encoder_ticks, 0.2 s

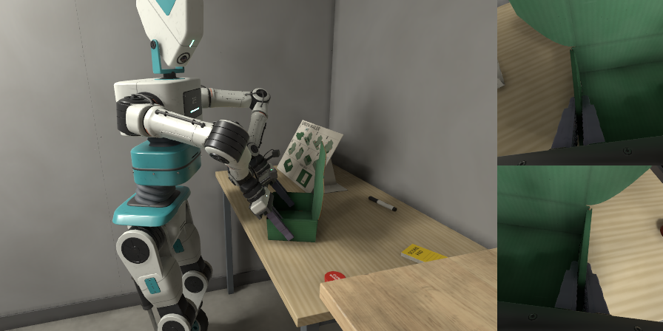R joints 84 27 -126 116 25 -70 116, 475 -121 805, 61 -1 -79, -2 -100 0, 9. L joints 88 26 -129 117 -154 69 -62, 478 115 818, 63 -1 -78, -2 -100 0, 8. Torso joints 390. Base. Camera 474 -1093 1342, -13 95 -29, 99 13 -2
3002,2359,613,3363,2334,1249,3370,9,3046,2345,585,3379,292,2830,1337,8,390,0,0,2048

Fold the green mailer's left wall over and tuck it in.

3005,2360,613,3364,2336,1250,3368,27,3046,2347,584,3373,303,2823,1332,5,390,0,0,2048
